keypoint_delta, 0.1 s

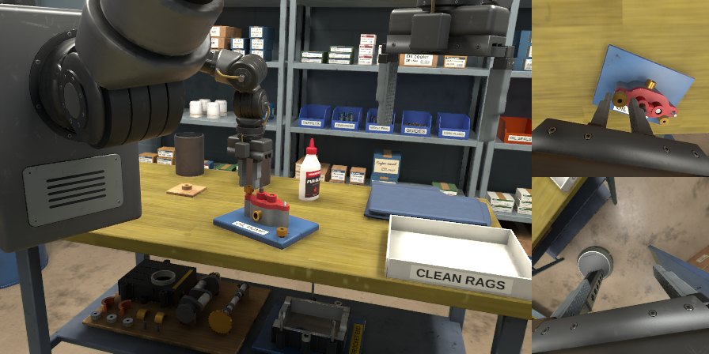R 191 75 501, 0 100 0, 71 0 -71, 110. L -34 342 1119, 0 100 0, 85 0 -52, 30. Camera 1422, 1 28 96, 100 -3 0

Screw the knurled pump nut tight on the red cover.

R500500500 L500506500502501506496501495
